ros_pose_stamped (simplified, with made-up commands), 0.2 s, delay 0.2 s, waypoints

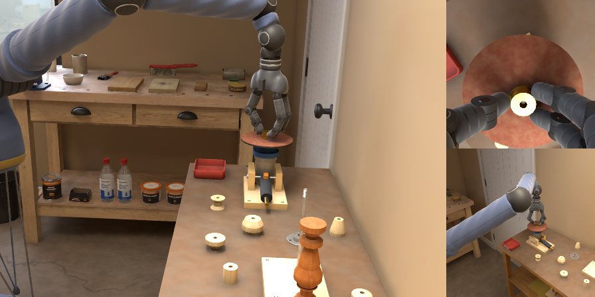R 489 -888 1055, 0 0 -100, 5 -100 0, 22, tips 0 -23 176, 15 21 178, -15 22 178. Base. Camera -795 -1697 1504, 76 57 -32, 61 -79 4
pose: {position: {x: 0.4887, y: -0.8885, z: 1.0552}, orientation: {x: 1.000, y: 0.023, z: 0.002, w: 0.002}}
gripper: {position: 0.0220}
thumb: {thumb_x: 0.0000, thumb_y: -0.0230, thumb_z: 0.1763}
index: {index_x: 0.0152, index_y: 0.0211, index_z: 0.1782}
middle: {middle_x: -0.0152, middle_y: 0.0219, middle_z: 0.1783}
base: {forward: 0.0000, left: 0.0000, turn_left: 0.000}

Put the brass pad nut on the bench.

pose: {position: {x: 0.4886, y: -0.8883, z: 1.0544}, orientation: {x: 1.000, y: 0.020, z: 0.000, w: 0.002}}
gripper: {position: 0.0152}
thumb: {thumb_x: 0.0000, thumb_y: -0.0190, thumb_z: 0.1763}
index: {index_x: 0.0152, index_y: 0.0161, index_z: 0.1782}
middle: {middle_x: -0.0152, middle_y: 0.0208, middle_z: 0.1782}
